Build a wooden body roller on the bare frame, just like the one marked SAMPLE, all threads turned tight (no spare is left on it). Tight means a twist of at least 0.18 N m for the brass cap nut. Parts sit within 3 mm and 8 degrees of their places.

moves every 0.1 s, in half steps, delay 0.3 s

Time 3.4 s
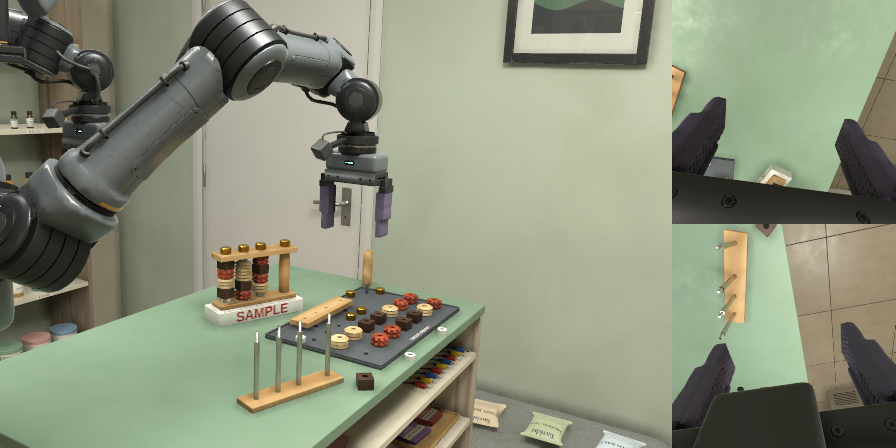C511 R511556519500600500586500449094e472487455 L396548531500600500414500551094e313464523

hold
R500496500 L500496500
R500488500e500488500 L500488500e500488500
R500476500e500474500 L500476500e500474500
R502466500e500464500 L500466500e500464500
R500500500e502498498 L500500500e502498502
Re500518500 Le500516500
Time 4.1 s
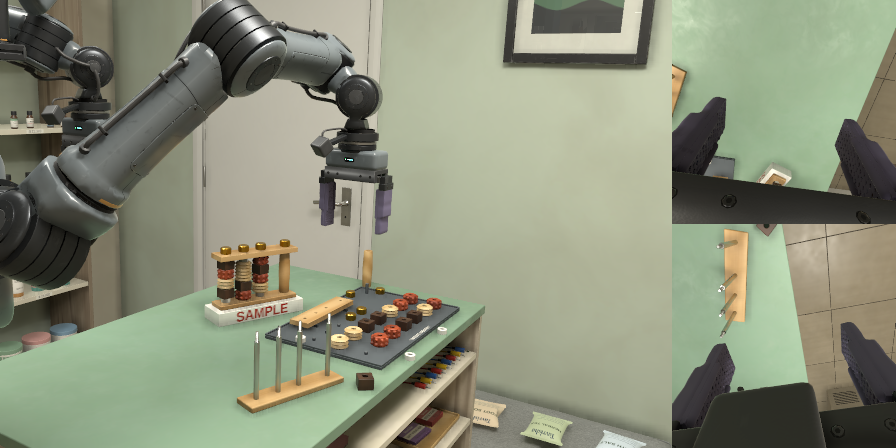C511 R511554519500600500586500449094e471486455 L396546531500600500414500551094e313463523

hold
hold
hold
hold
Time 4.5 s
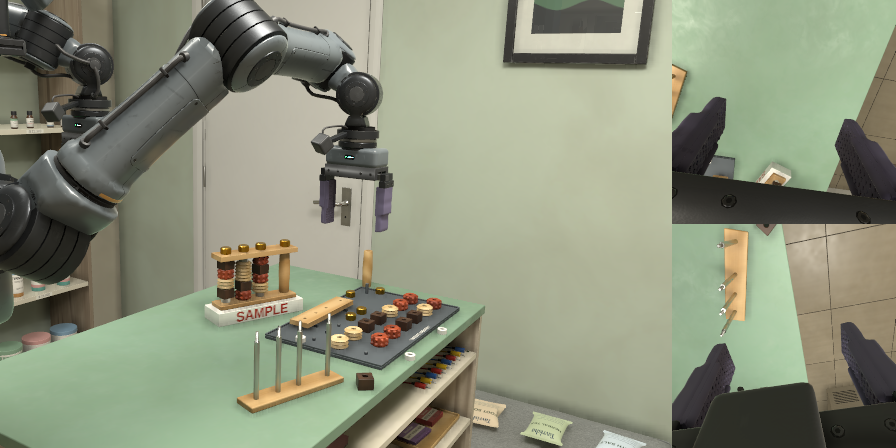C511 R511554519500600500586500449094e472484455 L396546531500600500414500551094e313461523

B501501498
B503503493
B505506486
B508510479
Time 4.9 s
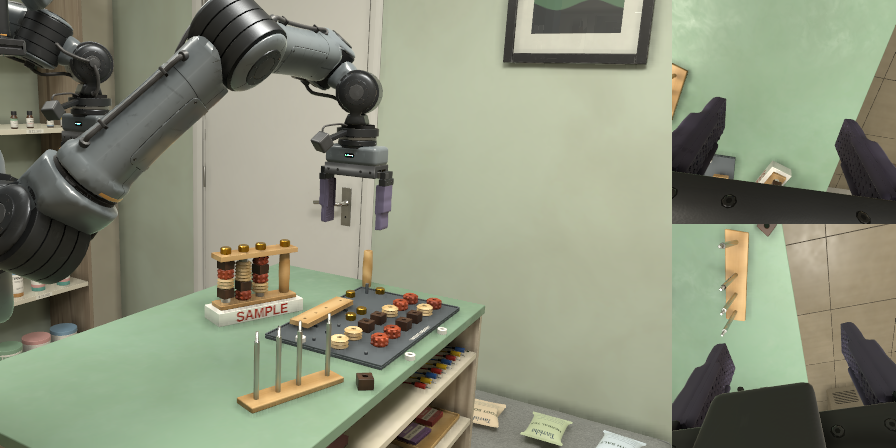C511 R511553519500600500586500449094e471484455 L396545531500600500414500551094e313461523

B511513472
B514516465
B516518458
B519521453
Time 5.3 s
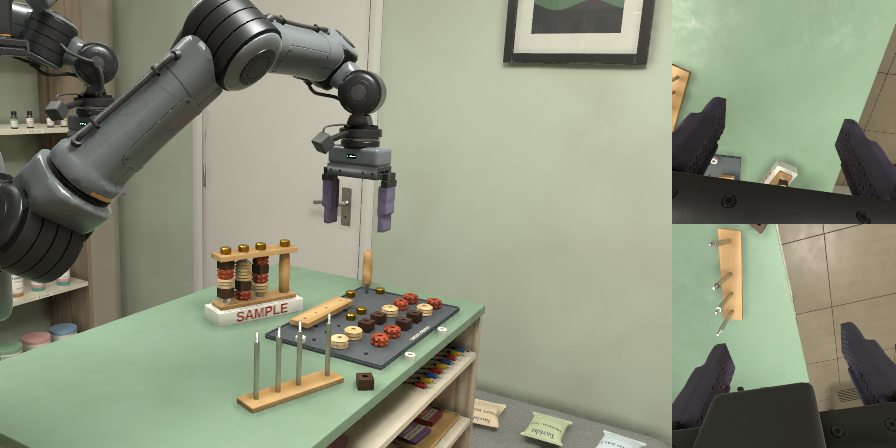C511 R512553515500600500583500445094e470484453 L398545533500600500416500555094e314461527

B521523448
B523526442
B525528437
B527529433
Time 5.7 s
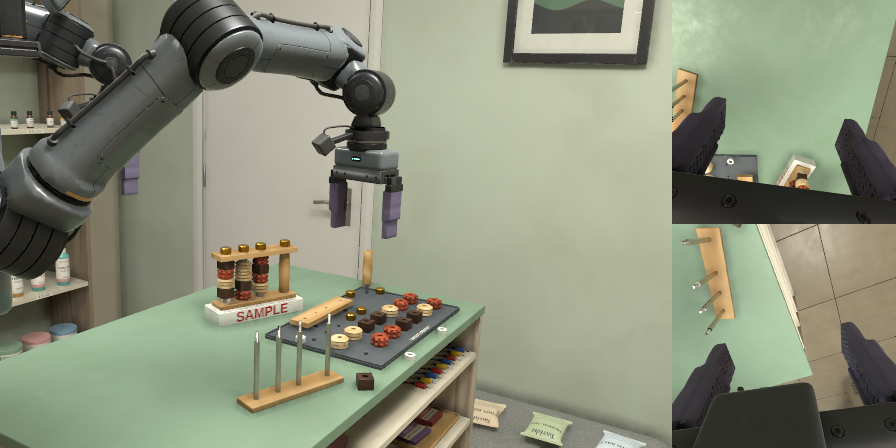C511 R515553504500600500575500434094e465484449 L404545537500600500425500566094e320461542

B529530429
B530532425
B531533423
B532534421
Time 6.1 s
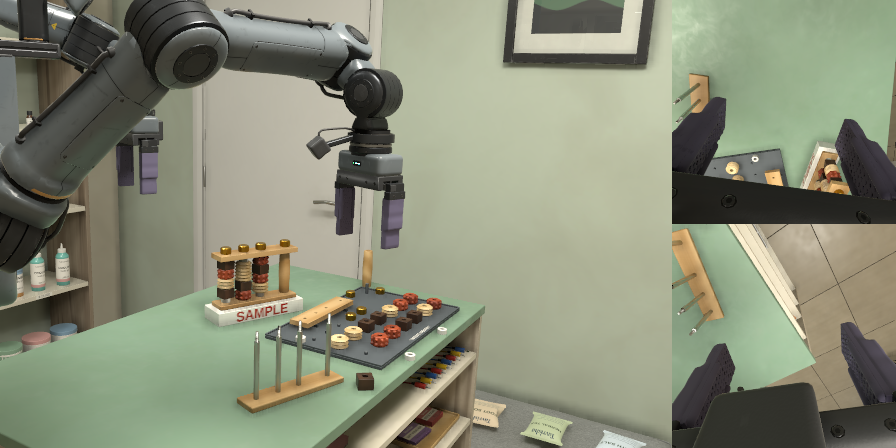C511 R515553490500600500563500422094e456484444 L412545542500600500437500578094e331461563

B533535420
B534535419
B534535418
B533535418
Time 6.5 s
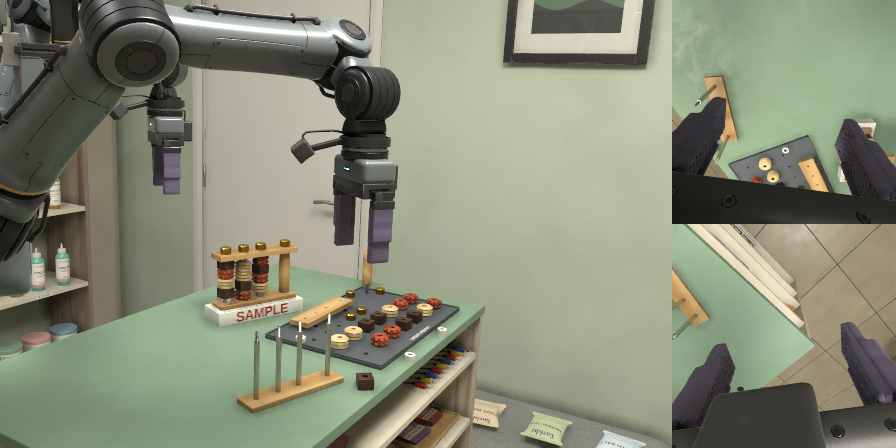C511 R511553468500600500540500408094e443484440 L426545546500600500460500592094e351461585

B533535419
B532534421
B531533423
B530532425
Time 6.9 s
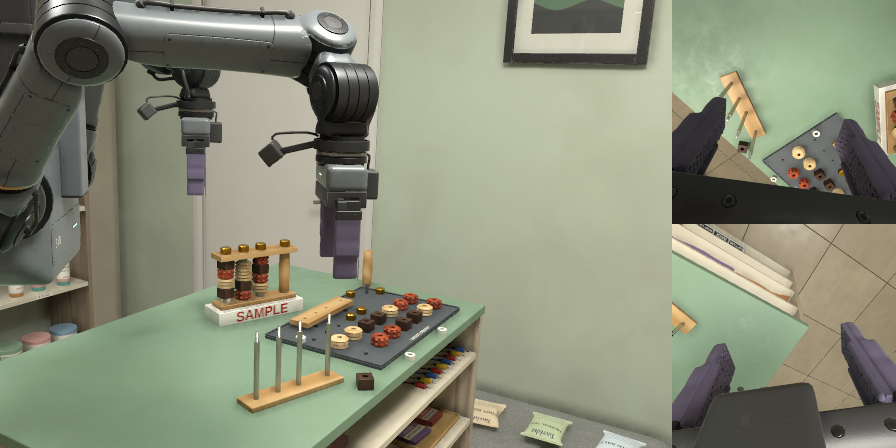C511 R503553449500600500515500401094e430484439 L440545546500600500485500599094e377461603

B529531429
B528530433
B525528437
B523525442
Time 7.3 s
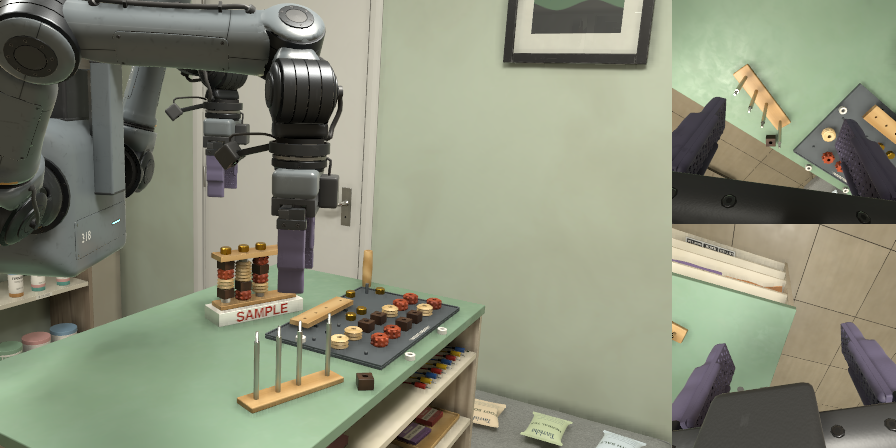C511 R491553434500600500491500400094e417484441 L452545543500600500508500600094e405461613

B521523447
B519521453
B516518459
B513515465
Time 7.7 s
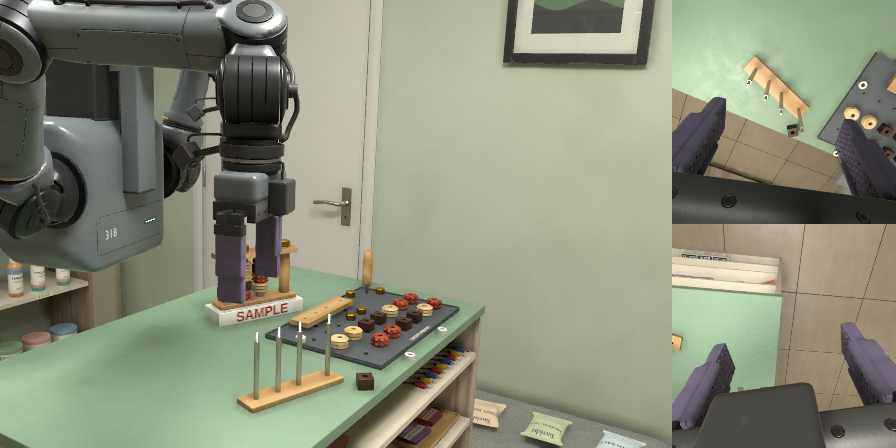C511 R479553424500600500473500404094e407484446 L462545539500600500527500596094e430461617

B511513471
B509510478
B506507486
B502503493
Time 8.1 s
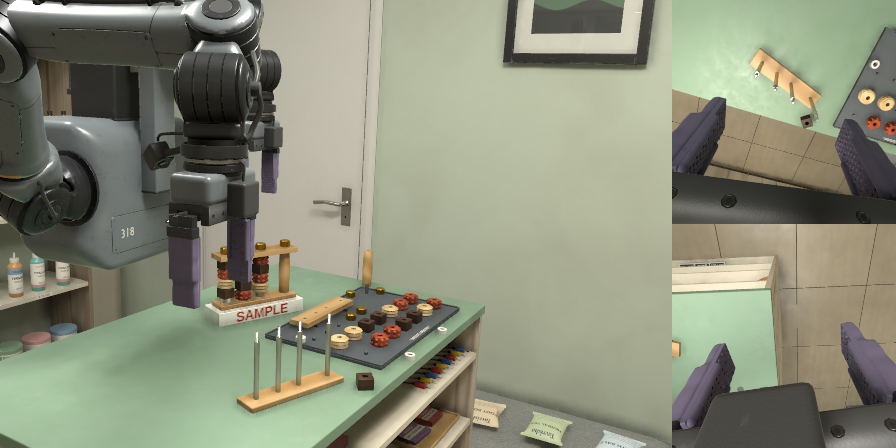C511 R470553419500600500461500408094e402484450 L467545535500600500539500592094e446461616

hold
hold
hold
hold
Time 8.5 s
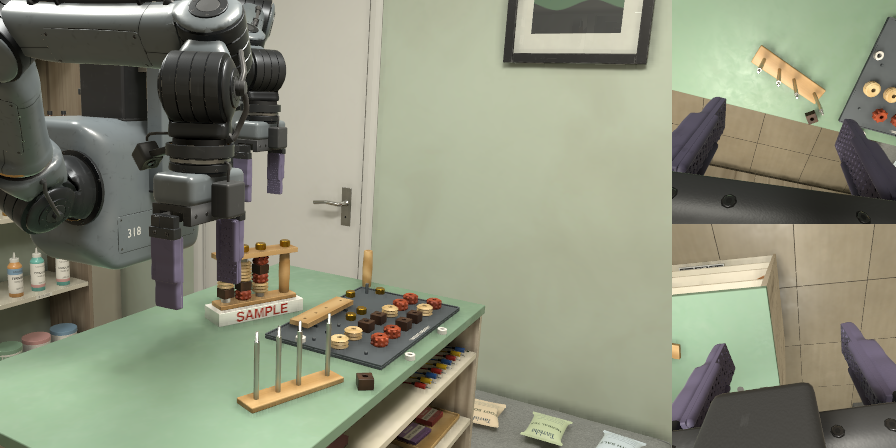C511 R467553418500600500458500409094e400484451 L469545534500600500542500591094e453461615

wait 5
L502502500500498500460
L509508505500490500460e518504503
L517516511500480500460e536510505
L524524514500474500500e544514504
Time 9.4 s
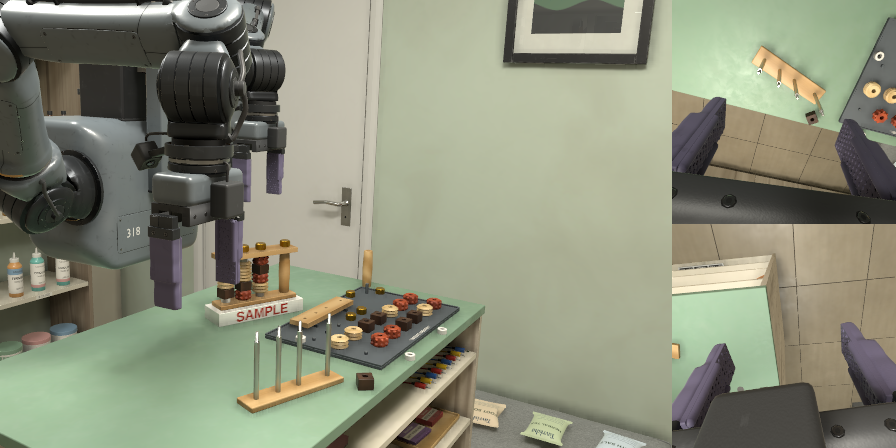C511 R467553418500600500458500409094e400484451 L469545534500600500542500591094e452461615

L530526517500468500460e550516505
L532528519500464500461e558522507
L534530519500464500500e564528507
L534532519500464500500e558528507
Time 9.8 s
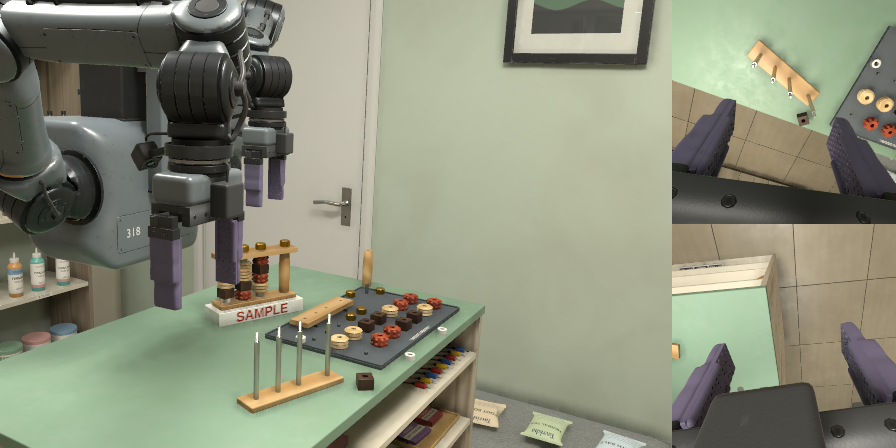C511 R467553418500600500458500409094e400484451 L472549535500600500530500596072e459463616

L532530519500464498500e541522508
L531530521500464498500
L533530521500464500500
L534530519500464500500
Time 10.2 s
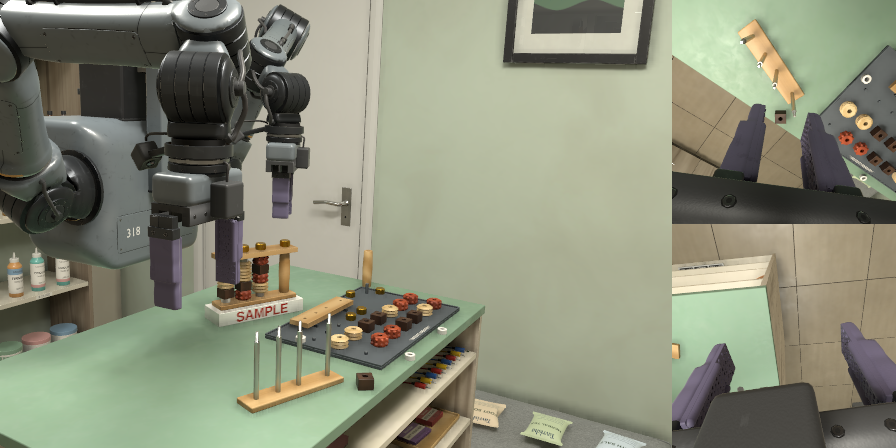C511 R467553418500600500458500409094e400484451 L479554539500600500505500600033e472469618

L534530517500464500500
L534532519500464500500
L532530519500464500500
L532530519500462500500
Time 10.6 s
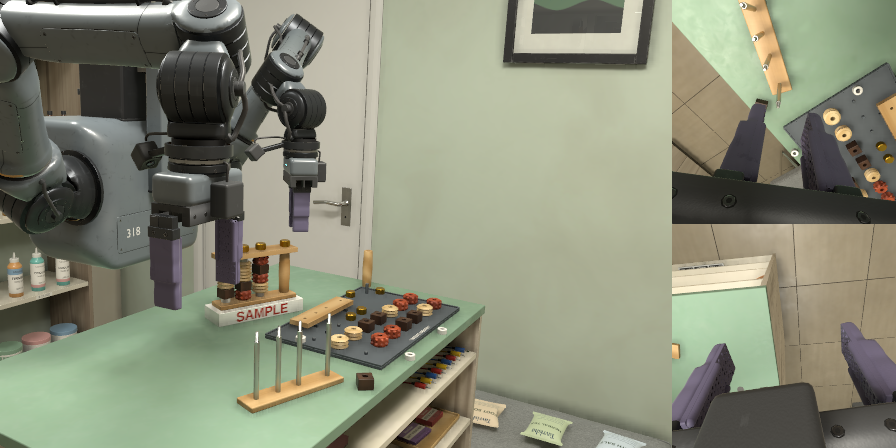C511 R467553418500600500458500409094e400484451 L486561544500600500477500597033e479473620

L534530519500462500500
L534530519500464500500
L534530519500464498500
L534530519500464498500e515514506
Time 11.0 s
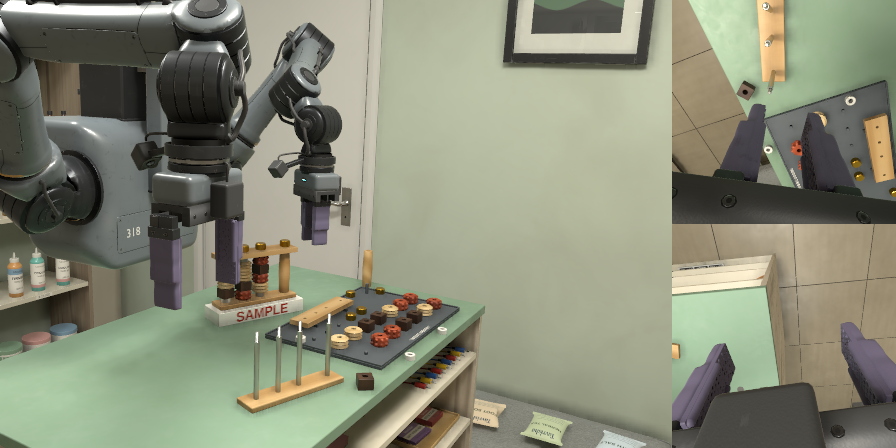C511 R467553418500600500458500409094e400484451 L493568548500600500451500587033e485477622

L534530519500464500500
L534530519500464500500
L532530519500464500500
L532530519500464500500
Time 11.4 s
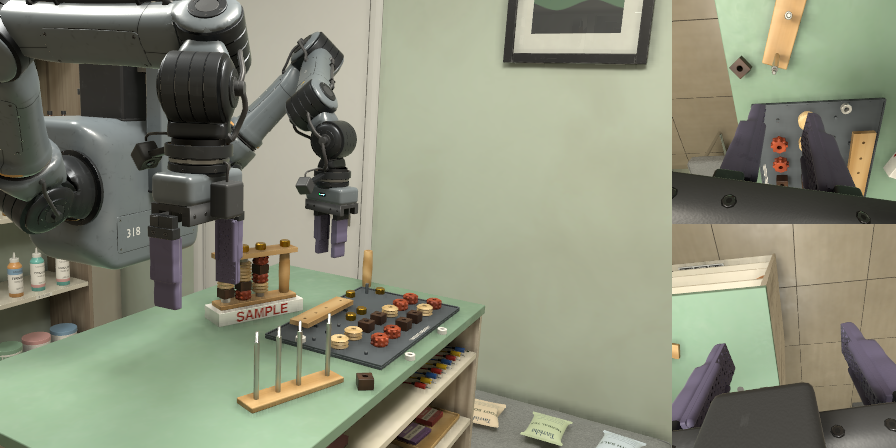C511 R467553418500600500458500409094e400484451 L502576553500600500426500567033e489481625

L534530519500464500500e525530512
L534530519500464500500e530538515
L534530519500464498500e526534514
L534530519500464498500
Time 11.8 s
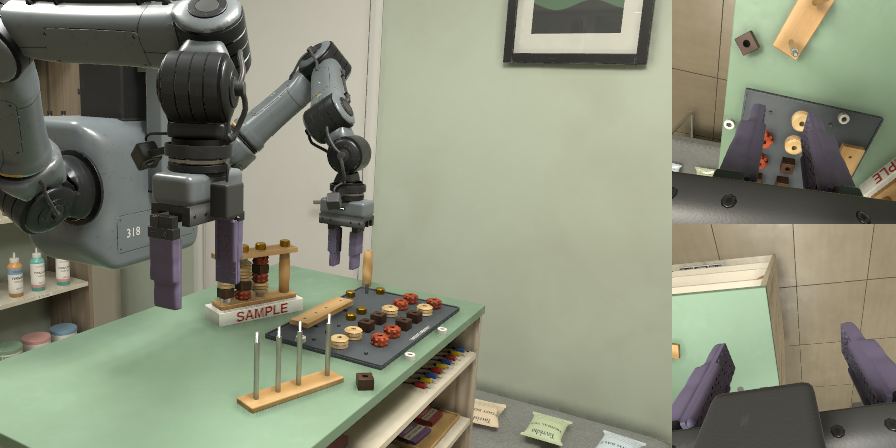C511 R467553418500600500458500409094e400484451 L509583557500600500410500543033e494486627

L532530519500464500500e522534513
L532530519500462500500e526542516
L534532519500464500500e522538513
L534530519500464500500
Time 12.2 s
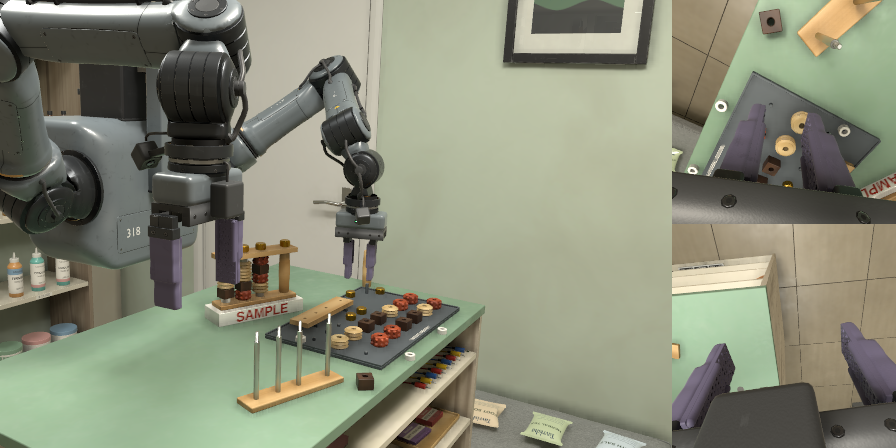C511 R467553418500600500458500409094e400484451 L517590561500600500401500517033e500493630

L534530519500464500500
L532530519500464500500
L534530519500464498500
L534532519500464498500
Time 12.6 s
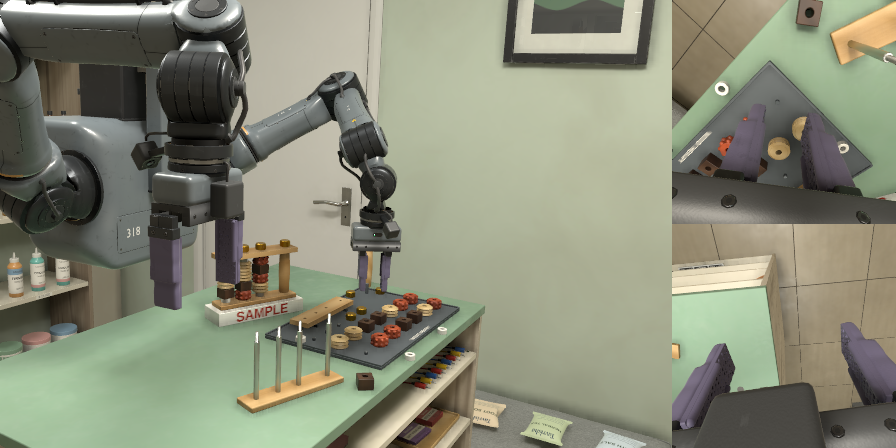C511 R467553418500600500458500409094e400484451 L524596565500600500401499488033e505501633

L534530519500464500500
L532530519500464500500
L532532519500464500500
L534534519500462500500e513536510
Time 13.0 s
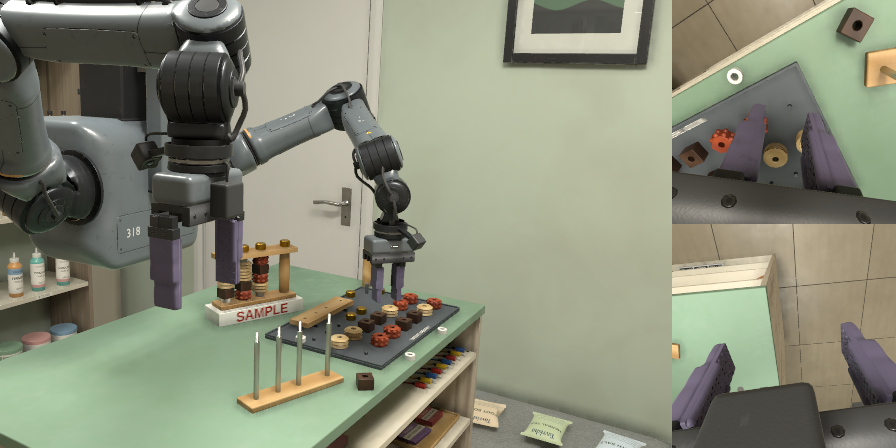C511 R467553418500600500458500409094e400484451 L532603570500600500408500461033e507507635

L534534519500462498500e513540510
L532538519500466498500
L530540517500468500500
L522538513500474500500
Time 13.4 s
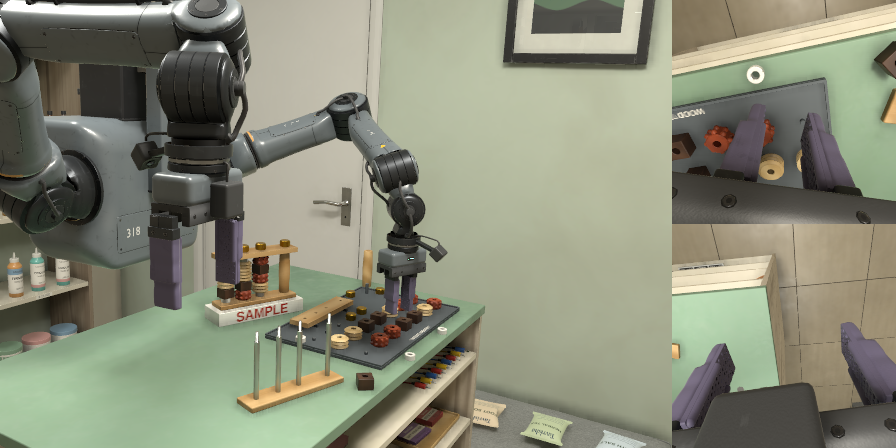C511 R467553418500600500458500409094e400484451 L538610573499600500421499439033e510514636

L515534508500484500500
L507522505500492500500
hold
hold
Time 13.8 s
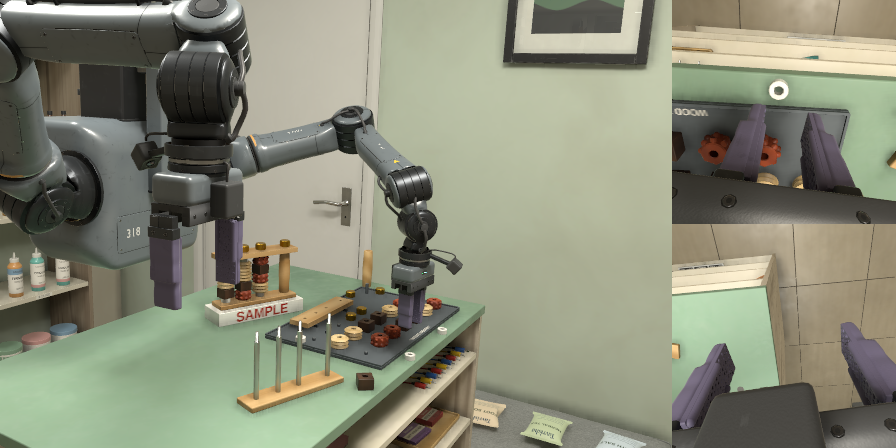C511 R467553418500600500458500409094e400484451 L545619578500600500441500419033e512521637

hold
L500520500
L500542500
L498554500e510544499
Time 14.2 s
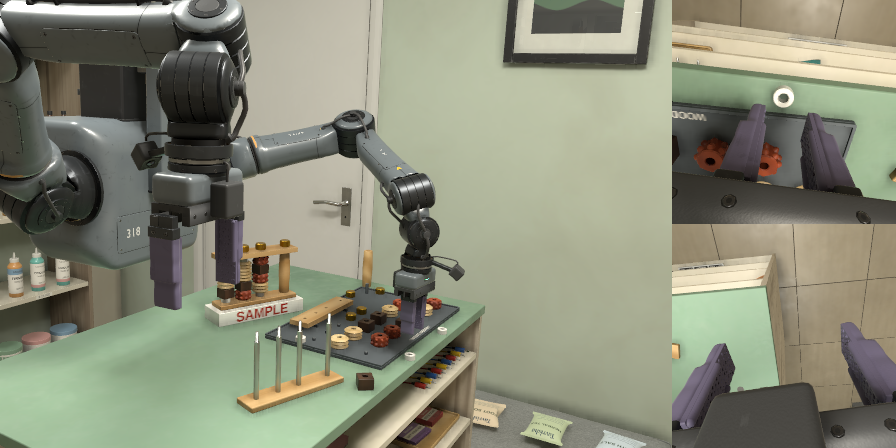C511 R467553418500600500458500409094e400484451 L546622578500600500444500417033e512522637

L498556500
L500548502
L500536500
L500520500
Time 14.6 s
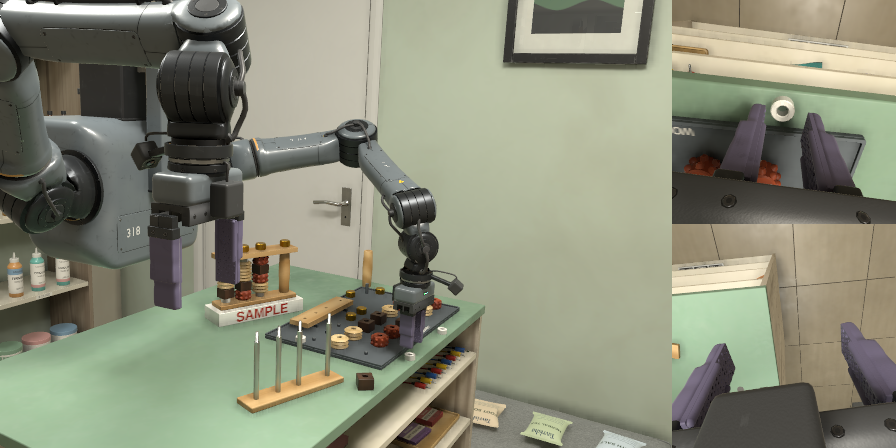C511 R467553418500600500458500409094e400484451 L546631578499600500444500417033e514528636

hold
hold
L500498500500500500467
hold
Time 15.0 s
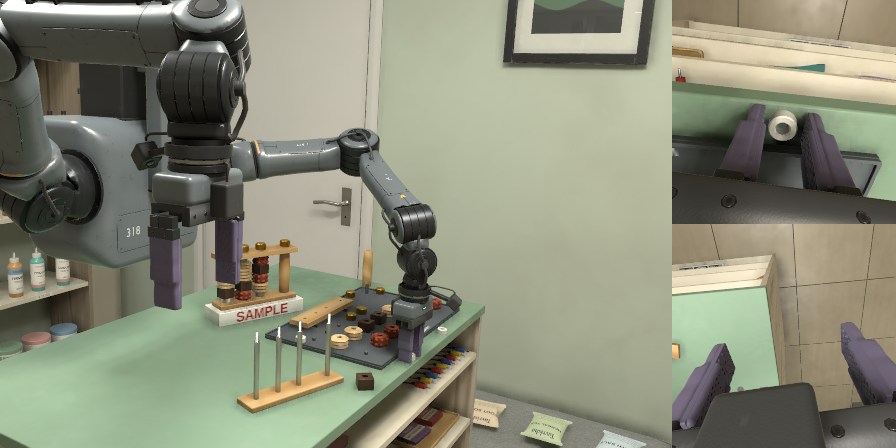C511 R467553418500600500458500409094e399484451 L546638578500600500444500417033e515533635

hold
hold
hold
hold
hold
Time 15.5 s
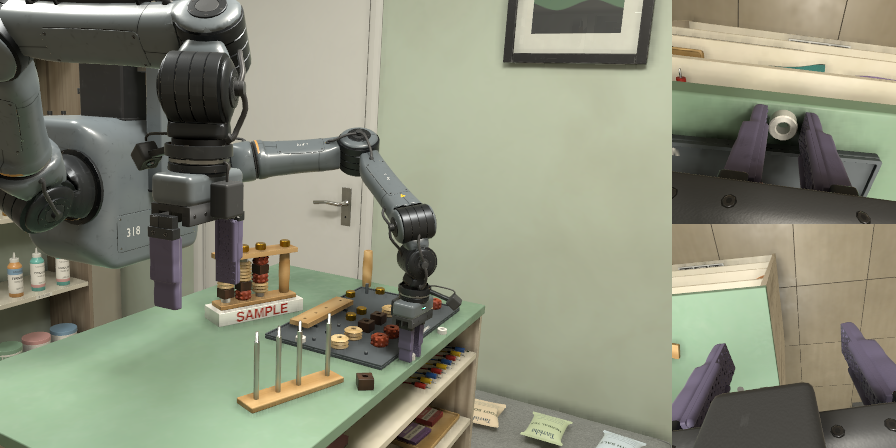C511 R467553418500600500458500409094e399484451 L546638578500600500444500417022e515533635

hold
R500496500 L500498500
R500488500e500490502 L500488500e500486500
R500476500e500476500 L500476500e500474500
R500464500e500464500 L502464498e500464500
R500456500e502458502 L502456500e500458502
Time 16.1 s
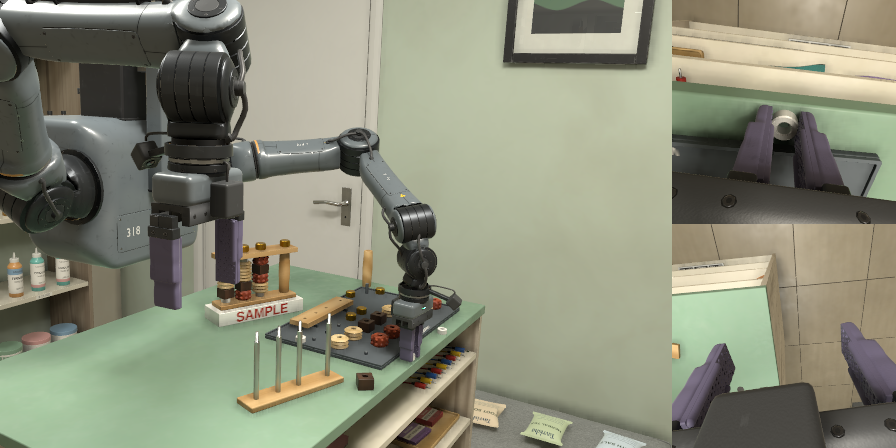C511 R467553418500600500458500409094e400484451 L546638578500600500444500417022e515533635

R500450500e503456505 L500450500e499454504
R500452500e503456505 L500452500e500456502
R500458500e502460502 L500458500e500458500
R500464500e500464498 L500464500e500462500
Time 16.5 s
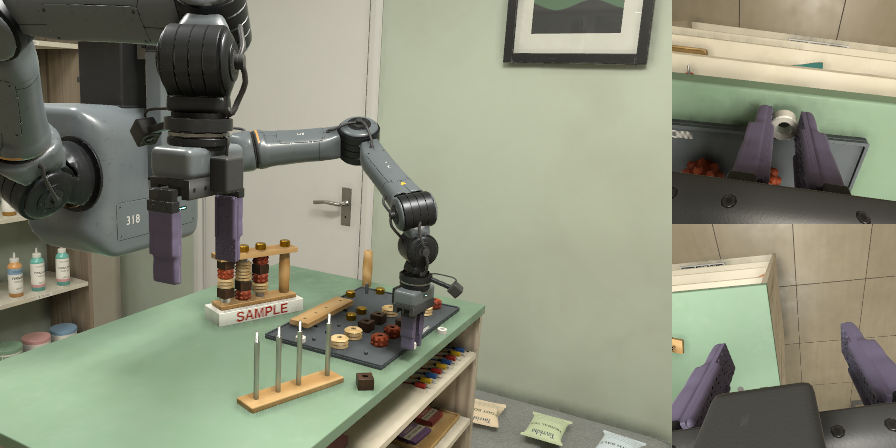C511 R467545418500600500458500409094e400477452 L546630578500600500444500417022e515525635

R500464500e500462498 L498464500e500462500
R500460500e500460500 L500460500e500460502
R500460500e500460500 L500460500e500460502
R500460500e500460500 L500460500e500460500
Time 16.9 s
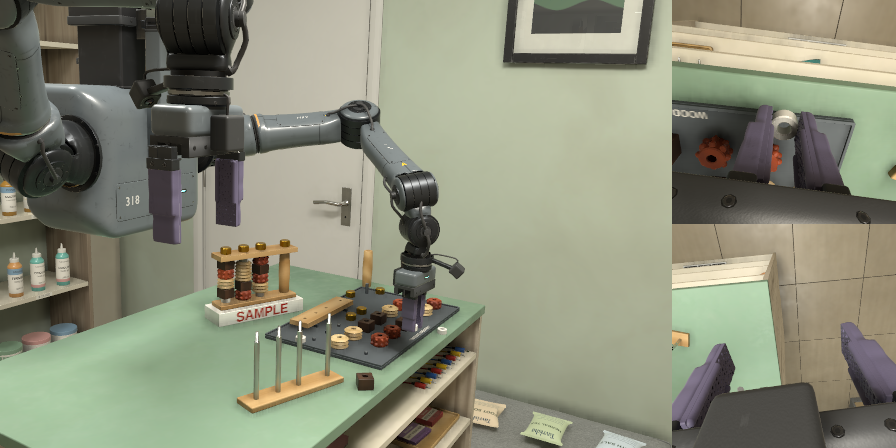C511 R467535418500600500458500409094e400467452 L546620578500600500444500417022e515516635

R500462500e500460500 L500462500e500460500
R500462500e500460500 L500462500e500460500
R500462500e500460500 L500462500e500460500
R500462500e498462498 L500462500e500460500
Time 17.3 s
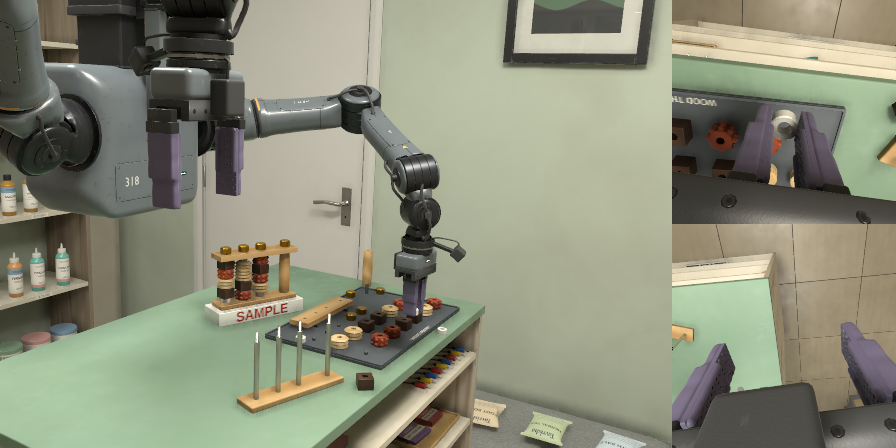C511 R467526418500600500458500409094e400458452 L546611578500600500444500417022e515507635

R500462500e498462498 L500462500e500462502
R500468500e499462496 L500468500e500464500
R500478500e497470493 L500478500e500472498
R500490500
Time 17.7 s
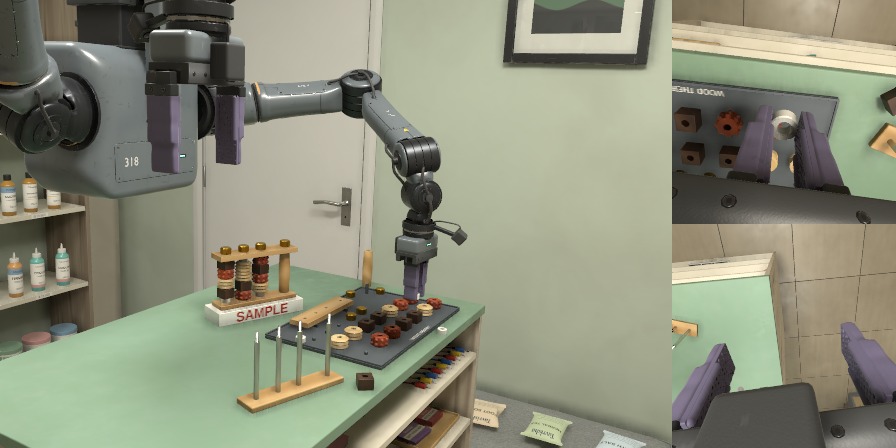C511 R467518418500600500458500409094e400450452 L546602578500600500444500417022e515498635

L500498500
hold
hold
hold
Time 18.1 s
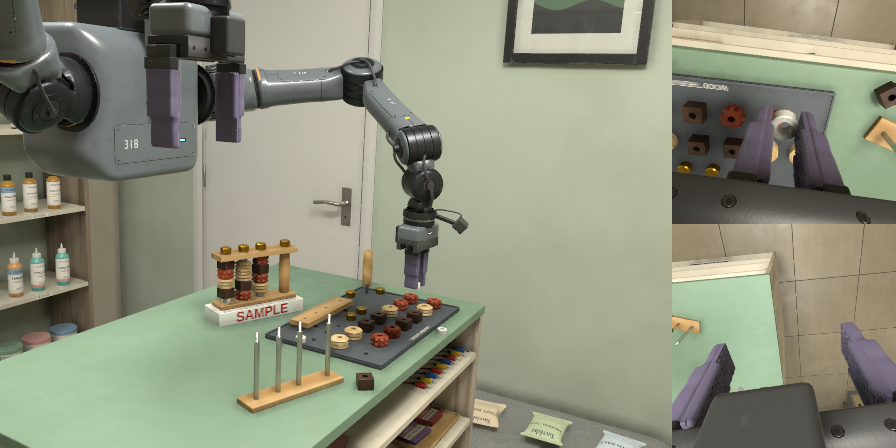C511 R467513418500600500458500409094e399444451 L546597578499600500444500417022e515492635

L482500485500492500500
L462500470500482500500
L445500460500474500500
L436500452500470500500
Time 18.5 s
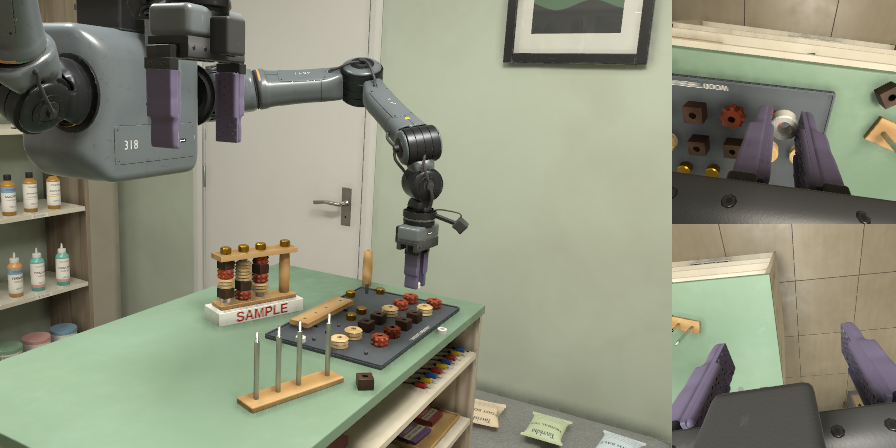C511 R467513418500600500458500409094e400444451 L546597578500600500444500417022e515492635

L431500447500468500500
L429500445500466500500e505506466
L429500445500466500500e504504458
L429500445500466500500
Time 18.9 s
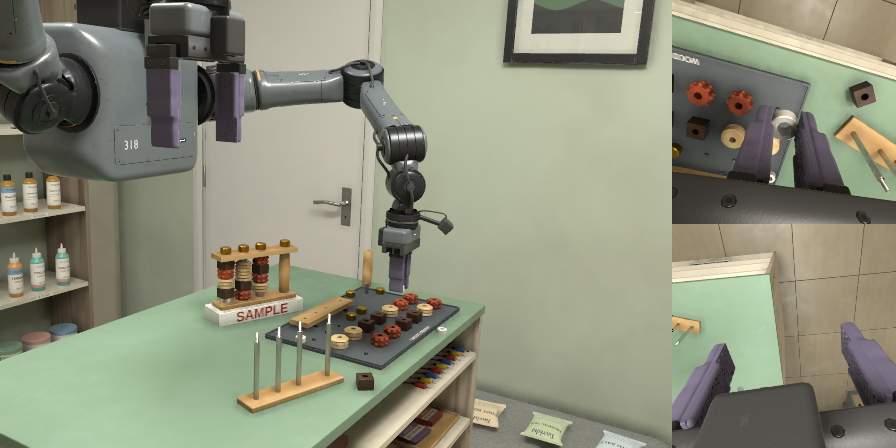C511 R467513418500600500458500409094e400444451 L535597570500600500460500408022e515494632

L429500445500466500500
L429500447500466502500
L429500447500466502500
L431500445500466500500
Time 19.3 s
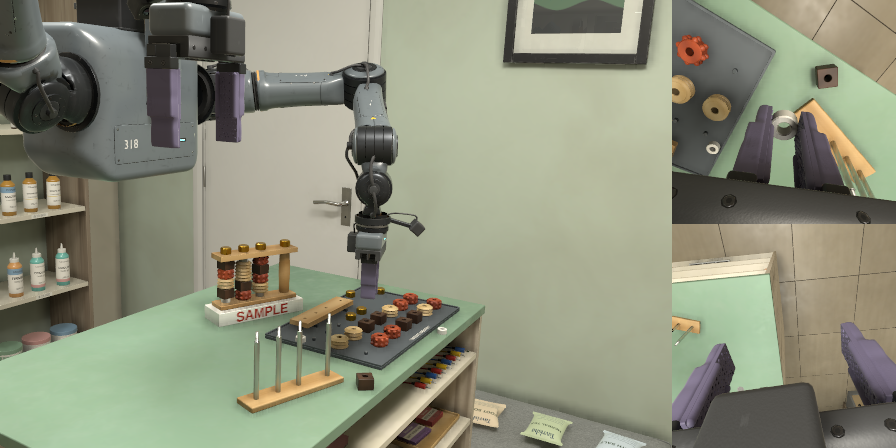C511 R467513418500600500458500409094e400443451 L519597558500600500485500401022e516496623

L431500445500466500500e493508436
L429500445500466500500e490502432
L429500445500466500500e485494427
L429500447500466500500e481494426
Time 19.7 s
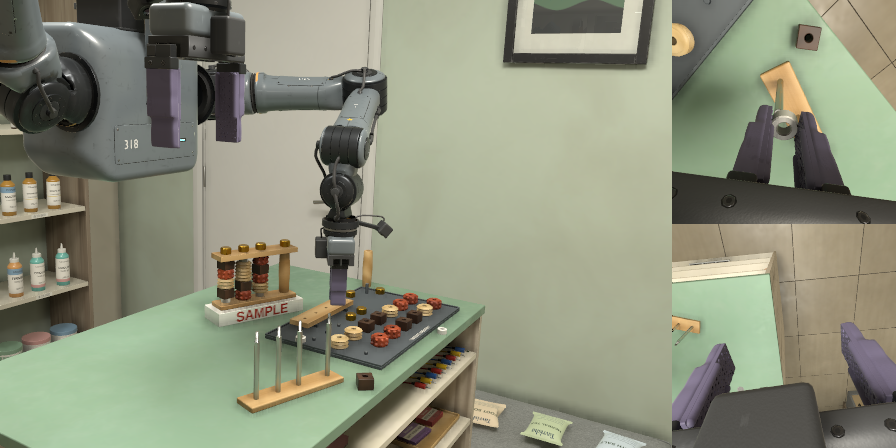C511 R467513418500600500458500409094e400443451 L505597547500600500508500400022e516499612

L431498447500466500500e476508428
L431498445500466502500e474500429
L433502450500466502500e468490429
L438500452500470500500e467500434
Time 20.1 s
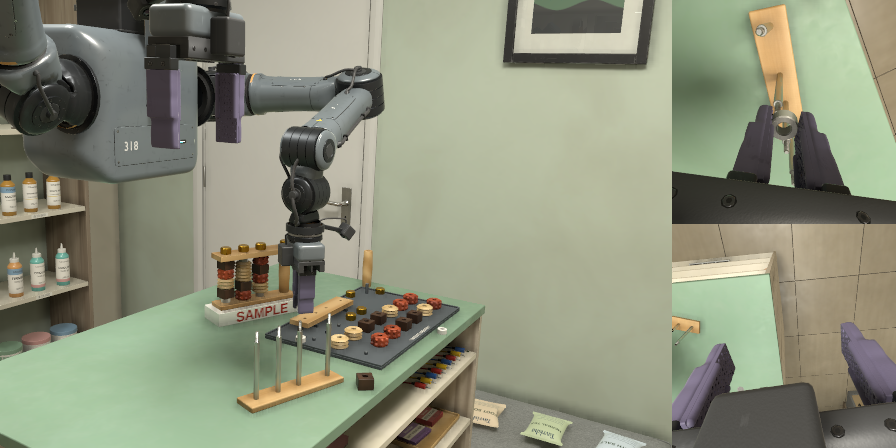C511 R467513418500600500458500409094e400444452 L488597534500600500537500407022e513499595

L451500462500476500500e475504452
L468500473500482500500e479496465
L484500487e487492480
Le497496495
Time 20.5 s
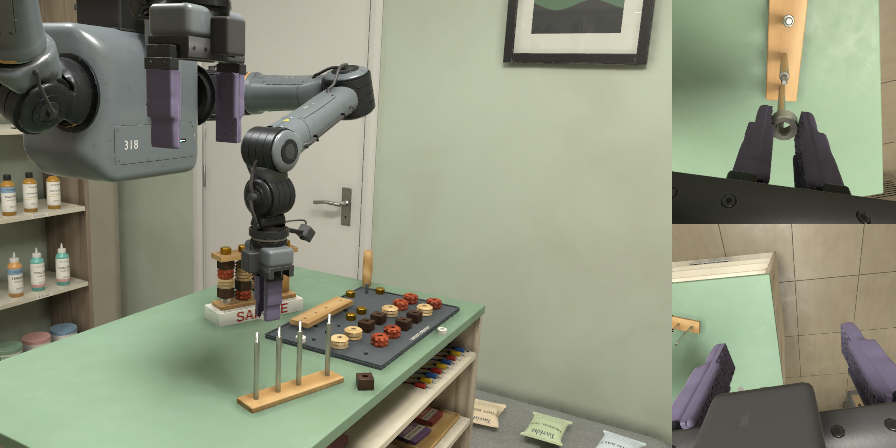C511 R467513418500600500458500409094e400444451 L473597522500600500559500419022e506499580

hold
hold
L507512507500498500500
L514526512500494500500
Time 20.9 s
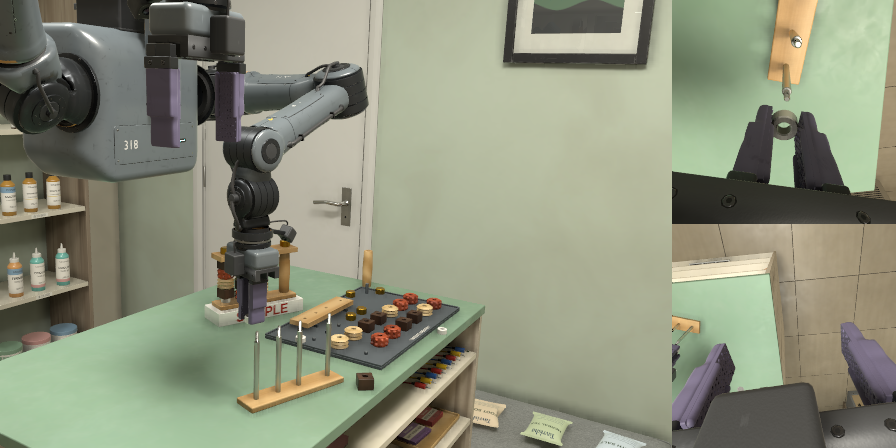C511 R467513418500600500458500409094e400444451 L468597518500600500565500424022e503498575

L511530510
L504530503
L500530500
L500530500
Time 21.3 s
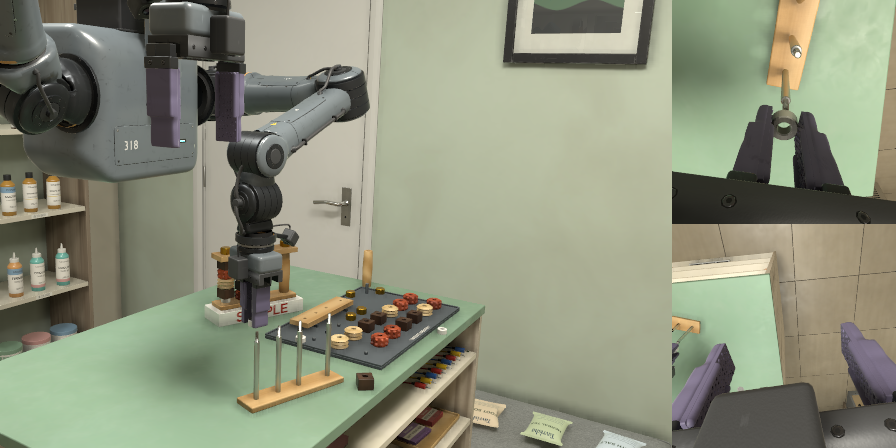C511 R467513418500600500458500409094e400444451 L470600520500600500567500426022e504500576

L500536500
L500544500
L498552500
L500554500
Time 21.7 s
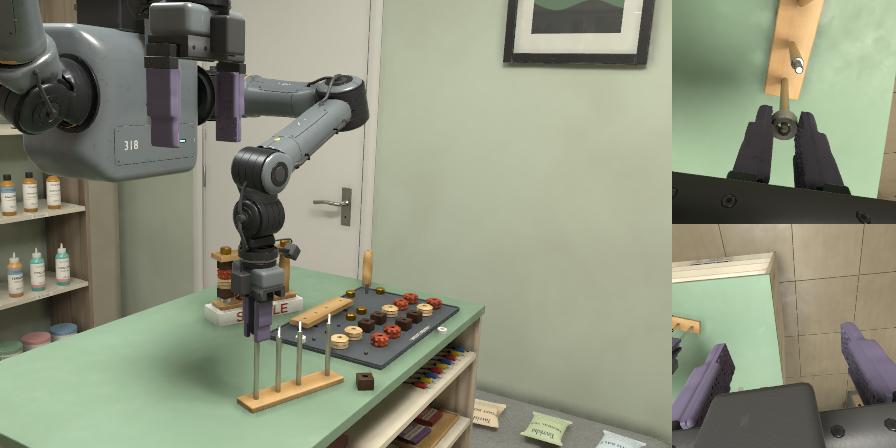C511 R467513418500600500458500409094e400444451 L470607520500600500567500426022e504504576

L500550500
L500540500500500500510e491520491
L500524500
hold
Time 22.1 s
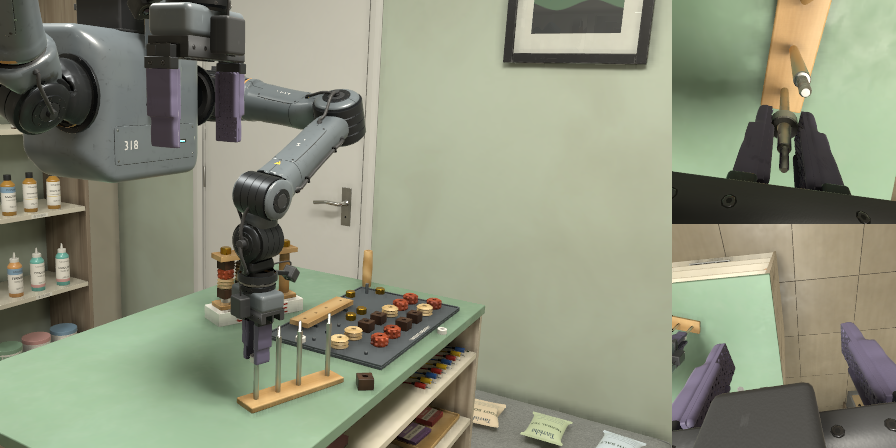C511 R467513418500600500458500409094e400444451 L470618520500600500567500426022e503512575

hold
hold
hold
hold
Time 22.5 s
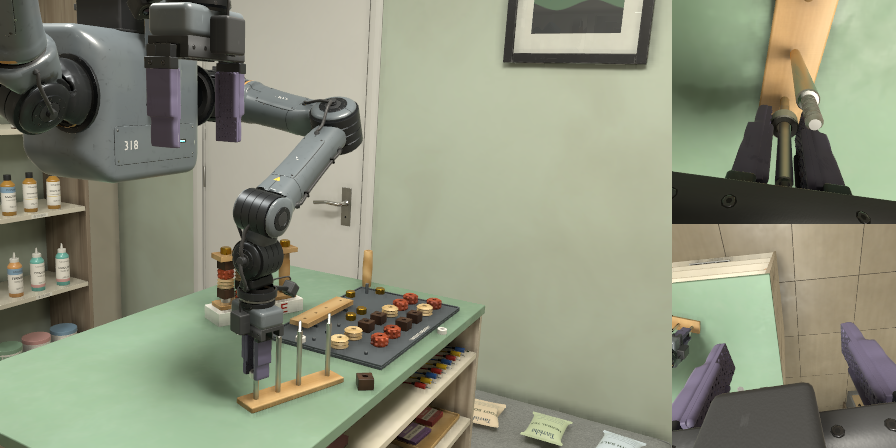C511 R467513418500600500458500409094e400444451 L470624520500600500567500426030e502515573

hold
L500474500
L500448500
L502426500
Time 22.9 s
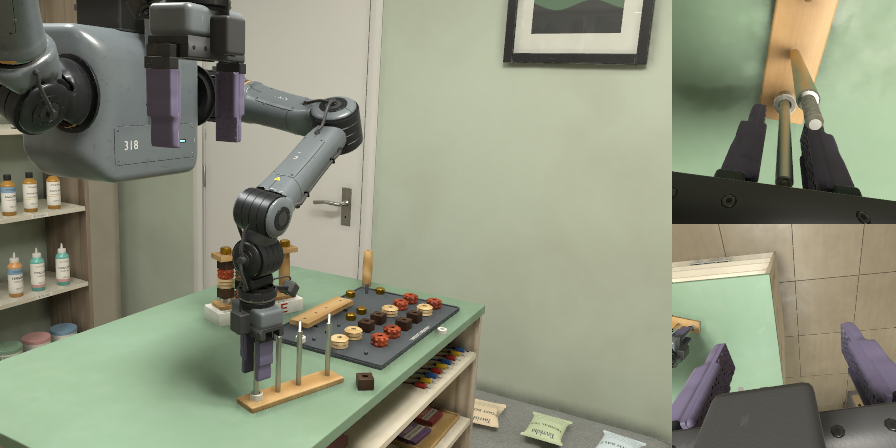C511 R467513418500600500458500409094e400444451 L470624520500600500567500426032e502515574

L502410500
Re500498500 L512406504500504500500e513434520
L525418512500510500509
L553452524500518500500
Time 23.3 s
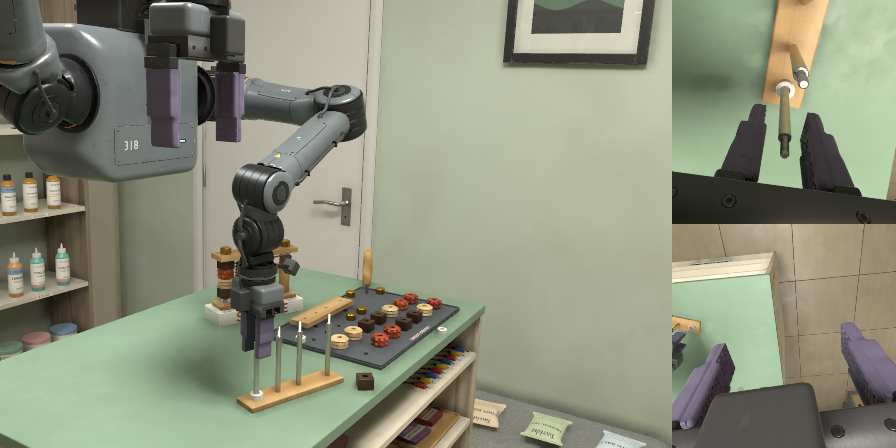C511 R467513418500600500458500409094e400444451 L470611520500600500567500426032e503509575

L578486536500526500500
L589504539500530500500
L591510540502532500500
L591512540500532500500e515484549
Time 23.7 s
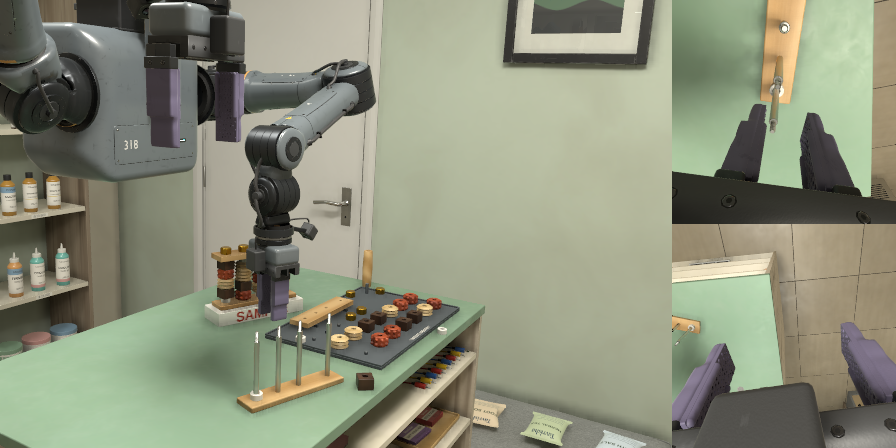C511 R467513418500600500458500409094e400444451 L477597523500600500561500421032e507496582

L589512539500530500500
L587518539500530500500
L582532536500530500500
L568554532500524500500
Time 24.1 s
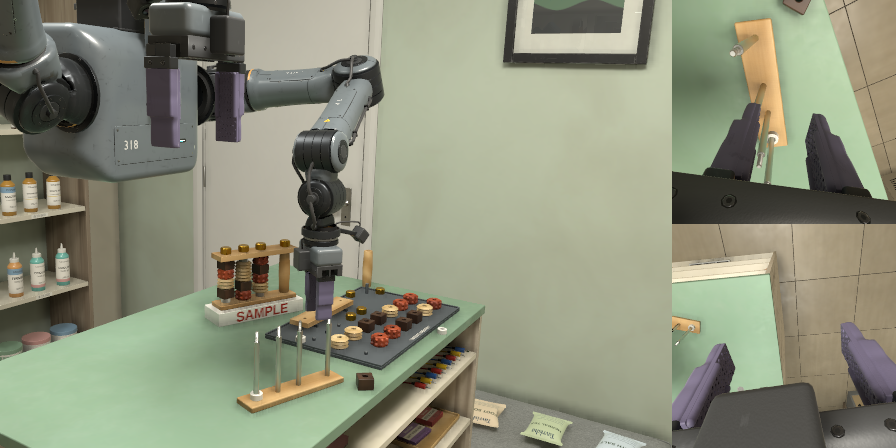C511 R467513418500600500458500409094e400444451 L499599533500600500538500407041e512493595

L553572524500518500500
L534582515500512498500
L519582507498508498500
L508568503e498542486
